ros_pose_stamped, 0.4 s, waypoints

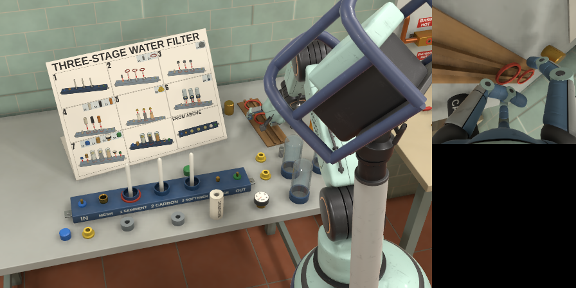R 304 -611 24, 40 -40 -82, 59 -58 57, 73, tips 0 29 102, 45 26 147, -45 26 147. Base. Camera -3 930 1266, 22 -72 -65, -95 -30 1
pose: {position: {x: 0.3042, y: -0.6112, z: 0.0239}, orientation: {x: 0.881, y: 0.370, z: 0.115, w: 0.273}}
gripper: {position: 0.0726}
thumb: {thumb_x: 0.0000, thumb_y: 0.0286, thumb_z: 0.1021}
index: {index_x: 0.0453, index_y: 0.0258, index_z: 0.1467}
middle: {middle_x: -0.0454, middle_y: 0.0256, middle_z: 0.1468}
base: {forward: 0.0000, left: 0.0000, turn_left: 0.000}

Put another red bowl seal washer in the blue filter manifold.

pose: {position: {x: 0.3040, y: -0.6114, z: 0.0112}, orientation: {x: 0.881, y: 0.370, z: 0.115, w: 0.273}}
gripper: {position: 0.0729}
thumb: {thumb_x: 0.0000, thumb_y: 0.0283, thumb_z: 0.1014}
index: {index_x: 0.0454, index_y: 0.0259, index_z: 0.1467}
middle: {middle_x: -0.0455, middle_y: 0.0257, middle_z: 0.1467}
base: {forward: 0.0000, left: 0.0001, turn_left: 0.000}
